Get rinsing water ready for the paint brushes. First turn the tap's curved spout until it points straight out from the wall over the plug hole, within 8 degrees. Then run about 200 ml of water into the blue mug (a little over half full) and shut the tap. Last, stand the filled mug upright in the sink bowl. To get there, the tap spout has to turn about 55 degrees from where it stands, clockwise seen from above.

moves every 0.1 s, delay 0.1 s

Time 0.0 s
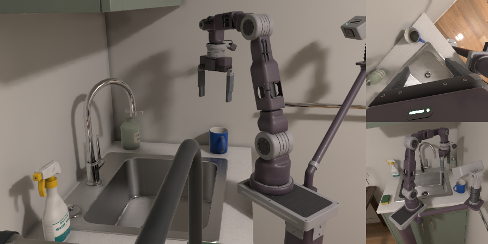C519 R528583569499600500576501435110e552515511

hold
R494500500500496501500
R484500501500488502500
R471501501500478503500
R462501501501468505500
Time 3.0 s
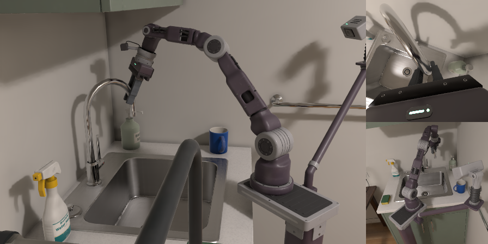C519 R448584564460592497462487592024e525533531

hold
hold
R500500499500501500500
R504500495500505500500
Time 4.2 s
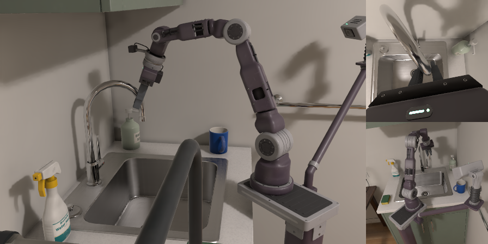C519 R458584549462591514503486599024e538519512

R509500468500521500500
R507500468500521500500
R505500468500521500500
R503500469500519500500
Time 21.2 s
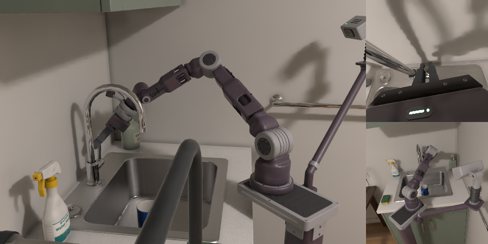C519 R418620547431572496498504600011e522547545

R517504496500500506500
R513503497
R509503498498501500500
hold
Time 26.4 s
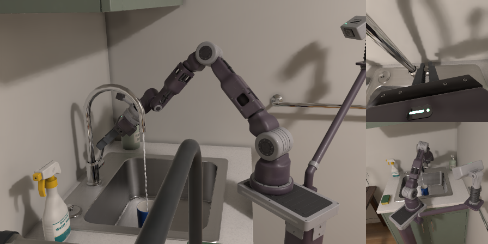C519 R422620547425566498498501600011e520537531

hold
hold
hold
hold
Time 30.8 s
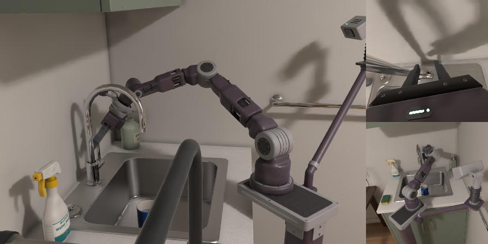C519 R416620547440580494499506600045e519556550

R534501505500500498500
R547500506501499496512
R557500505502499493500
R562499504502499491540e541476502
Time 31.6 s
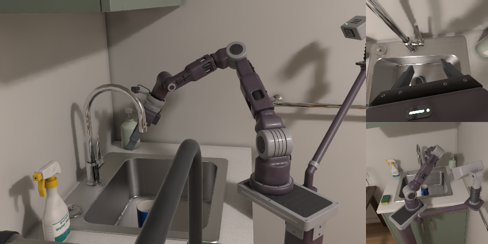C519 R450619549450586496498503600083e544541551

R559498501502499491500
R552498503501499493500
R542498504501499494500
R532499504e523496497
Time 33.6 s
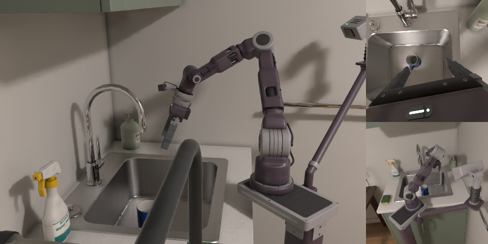C519 R481618551462592498497500600110e564533546

hold
hold
hold
hold
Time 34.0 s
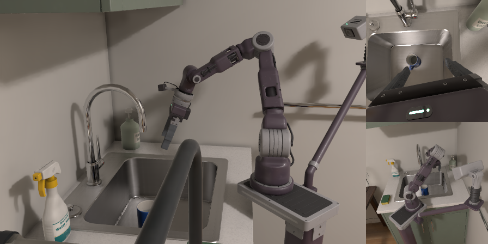C519 R481618551462592498497500600110e564533546

done
